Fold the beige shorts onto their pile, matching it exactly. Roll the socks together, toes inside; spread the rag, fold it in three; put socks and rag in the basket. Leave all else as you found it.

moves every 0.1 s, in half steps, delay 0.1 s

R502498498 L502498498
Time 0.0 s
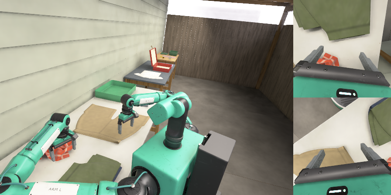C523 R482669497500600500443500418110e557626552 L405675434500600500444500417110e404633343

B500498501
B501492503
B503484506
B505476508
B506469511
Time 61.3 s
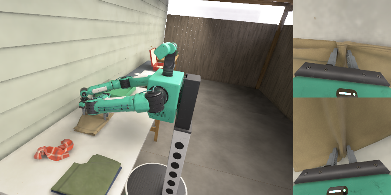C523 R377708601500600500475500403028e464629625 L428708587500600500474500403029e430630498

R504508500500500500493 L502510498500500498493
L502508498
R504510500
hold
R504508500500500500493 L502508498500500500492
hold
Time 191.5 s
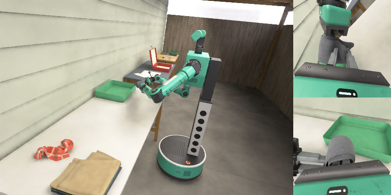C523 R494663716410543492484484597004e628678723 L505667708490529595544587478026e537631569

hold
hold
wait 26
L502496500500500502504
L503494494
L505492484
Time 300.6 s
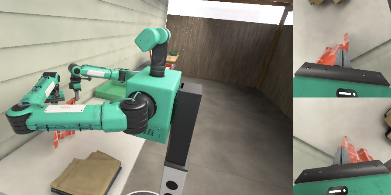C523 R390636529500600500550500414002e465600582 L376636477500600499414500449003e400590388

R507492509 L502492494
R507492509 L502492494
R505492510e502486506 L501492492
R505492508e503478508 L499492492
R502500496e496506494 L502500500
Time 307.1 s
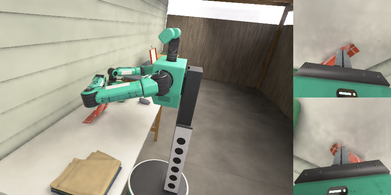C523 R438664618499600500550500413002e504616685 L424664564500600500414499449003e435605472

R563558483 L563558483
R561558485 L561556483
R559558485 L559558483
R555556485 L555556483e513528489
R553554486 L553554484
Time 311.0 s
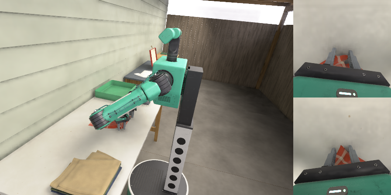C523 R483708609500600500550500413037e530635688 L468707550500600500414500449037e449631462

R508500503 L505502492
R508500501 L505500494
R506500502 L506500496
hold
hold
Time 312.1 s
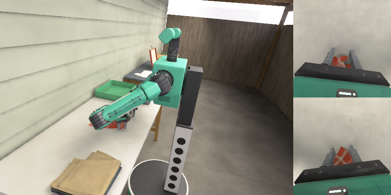C523 R485705610500600500555500417041e530634690 L469704549500600500411500453044e449629461

R502468500500486500500 L502468500500510500497
R500466498500482500500 L502468500500512500500
R500468496500480500500 L500468500500516500500
R498468496500476500500 L500468502500522500500
R498470494500472500500 L498472504500526500500
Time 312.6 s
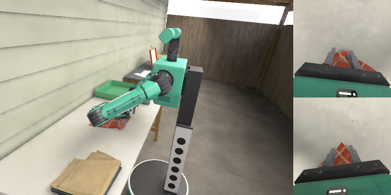C523 R485697609500600500568500427041e528630691 L469696549500600500406500466041e446625461

R495472492500468500500 L498474506500528500500
R493476491500468500500 L498476506500528500500
R493478489500468500500 L498478506500528500500
R491480489500470500500 L499482508500528500500e485478513
R491484489500470500500 L497484508500528502500e485476515
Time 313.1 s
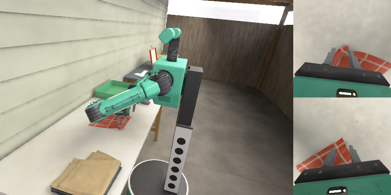C523 R482691607500600500586500449041e523627691 L468690551500600500400500491041e442620464

R491486487500472500500 L497486510500526500500
R491488487500474500500 L497486510500524500500
R491488489500476500500 L497490508500522500500
R493490491500478500500 L498490506500520500500
R493492491500480500500 L498492506500518500500
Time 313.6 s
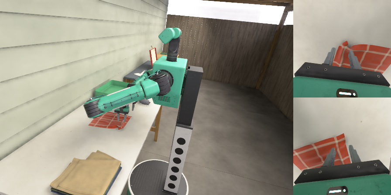C523 R480688604500600500596500471041e518625689 L467688553500600500401500513041e440616467

R495494490500484500500 L500494506500514500500
R495494492500488500500 L500496504502510500500
L500496502502506500500
R502498498502498502500
hold
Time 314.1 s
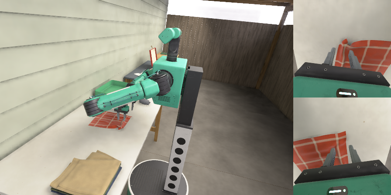C523 R478687603500600500598500480041e515624688 L466687555500600500402500521041e439614468

R502498500500500500500
hold
hold
R494500497 L500502498
R483502493 L500506496
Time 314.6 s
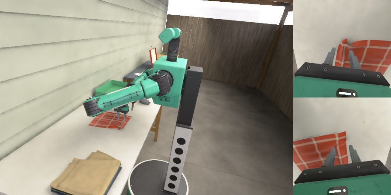C523 R478687603500600500598500480041e515624688 L466687555500600500402500521041e439615468

R475504490e477498488 L498510494
R471504488 L498512494
R465504487 L496514494
R459506485 L496516494
R455508484 L496518494498500502500
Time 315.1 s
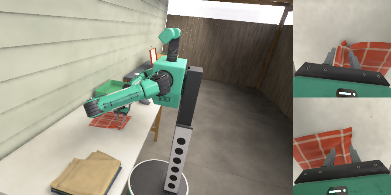C523 R469689600500600500598500480041e509625684 L465691553500600500402500521041e440616467

R452508482 L496518494
R448510480 L496520494
R446512476 L496522494
R444514475 L496522494
R446514472 L498522496
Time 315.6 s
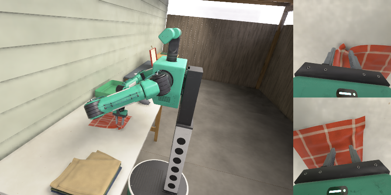C523 R455692595500600500598500480041e500627676 L463696552499600499402500521041e441618466

R445516468 L500524498
R447518466 L500524498
R451520468 L500522498
R458522471 L500520500e500504504
R466526477 L502520502
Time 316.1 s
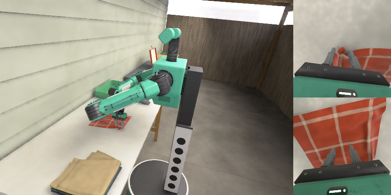C523 R441697587500600500598500480041e492629664 L463703552500600500402500521041e442621466

R474530482 L502518502
R483532487 L502516500
R489532491 L502514500
R496528494 L502512502
R498520496 L502508502
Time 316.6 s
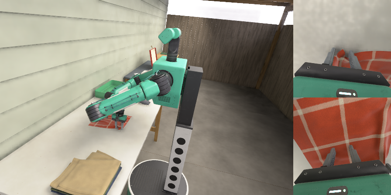C523 R437706583500600500598500480041e490633658 L463707552500600499402500521041e443623467

R500510498
hold
R502500500
hold
hold
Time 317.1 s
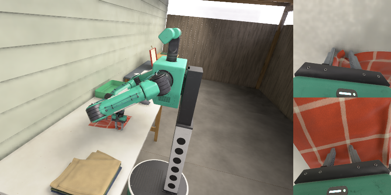C523 R436707583500600500598500480041e490633657 L463708552500600499402500521041e443623467

hold
R502498502
L500498502
R502498502
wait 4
R502500500
R502502500
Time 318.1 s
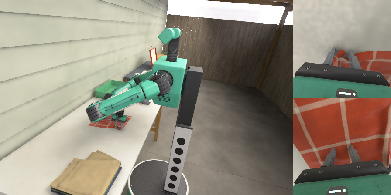C523 R436707583500600500598500480041e490633658 L462708552500600500402500521041e443623468

R502504500
hold
hold
hold
R502500500 L502500500500500500460
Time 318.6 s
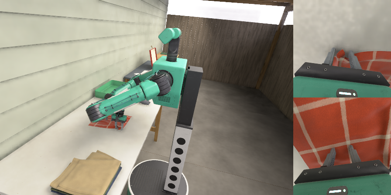C523 R436708583500600500598500480041e491634658 L462708552500600499402500521041e443623468

hold
R502502500
hold
R502502500
R502500500500500500497 L502498500
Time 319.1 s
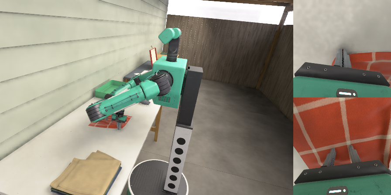C523 R436709583500600500598500480041e491634657 L463708552500600500402500521003e443623468

R502502500
hold
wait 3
L504498500500494500500
R502502500500500500503 L506496496500488500500
L507496493500484500500
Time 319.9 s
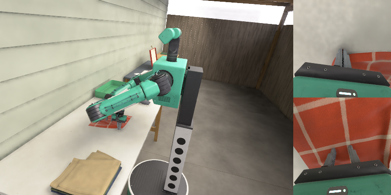C523 R436709583500600500598500480038e491634657 L463708552500600500402500518003e443624467

L509496493500482500500
R502502500500500500497 L509496493500482500500
L507496493500482500500
L507496493500482500500
L507496493500482500500
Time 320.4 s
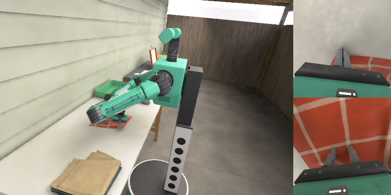C523 R436709583500600500598500480038e491634657 L464707550500600500400500502003e445625464

L509496493500482500500
L509496493500482500500
L509496491500482500500
R502502502500500500503 L507498491500482500500
L509498491500484500500
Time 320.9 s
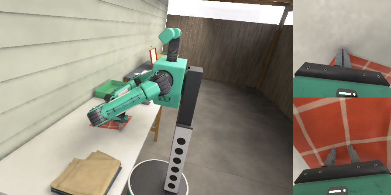C523 R436709583500600500598500480038e491634657 L466706548500600500401500486003e447627461

L509498491500484500500e503500492
R502502500500500500497 L509498491500484500500
L509498493500484500500
L511500491500484500500
L511500491500484500500
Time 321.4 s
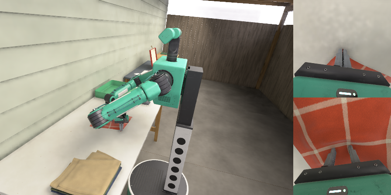C523 R436709583500600500598500480038e491634657 L468706546500600500404500471002e449628459

L511500491500486500500
L511500491500486500500
L511500491500486500500
L500498502500502500500
R502504502
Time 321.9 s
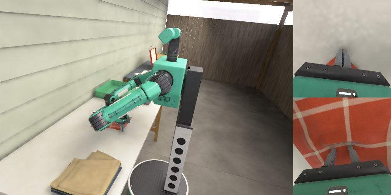C523 R436709583500600500598500480038e491634657 L470707544500600500408500460002e450630457

R502504502500500500503
hold
hold
hold
R502504502500500500497 L502500500500500500510
R502502502 L502502500500500500533
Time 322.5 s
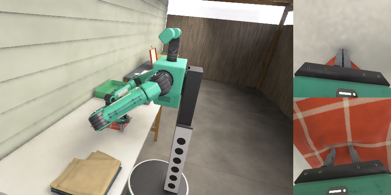C523 R436709583500600500598500480039e491634657 L470706545500600500407500463011e450630458

L502502500
L502502500
hold
hold
hold
R504494502500500500503 L500492500500502500500
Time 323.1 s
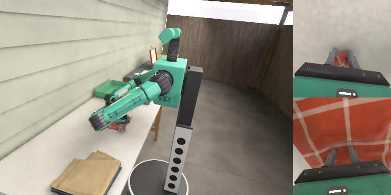C523 R436709583500600500598500480038e491634657 L470707545500600500407500463035e450630457

R506484503 L500486500500504500500
R508470505 L502480500500506500500
R512462505 L502478500500506500500
R514460505 L502474500500506502500
R519458507502500500500 L502472500498508502503
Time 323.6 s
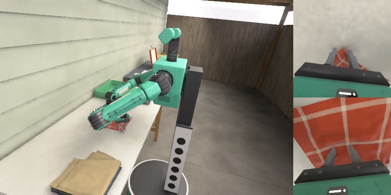C523 R439702584500600500598500480041e491632661 L470702545500600501405500468035e449627457

R523458510 L502470500498510500500
R529460512 L502470502500512500500
R537464513 L500470504500514500500
R545466516 L498472504500520500500
R550472518 L498474506500522500500
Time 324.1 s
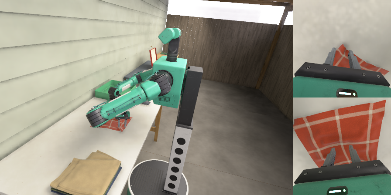C523 R447692587500600501598500480041e494628668 L469695545500600500402500480038e446623458

R554478520 L499478508500524500500
R560484521500500500500 L499480510500524500500
R562486523 L497482508500522500500e485478513
R562490523 L497484508500520500500
R562492523 L495484510500520500500
